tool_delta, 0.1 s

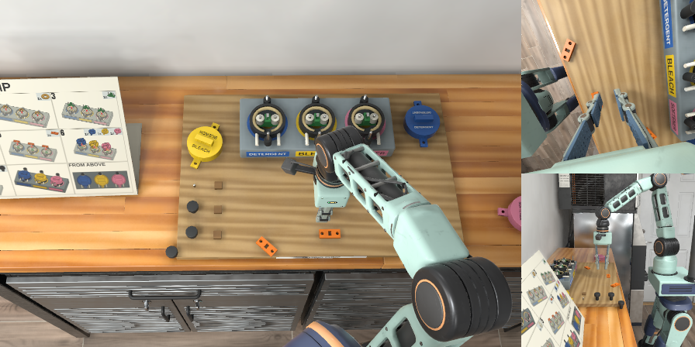R 141 1149 446, 0 100 1, -1 -1 100, 30. Base. Camera 1239, 1 91 42, 100 -1 0

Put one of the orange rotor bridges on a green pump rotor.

R486477507501500500500
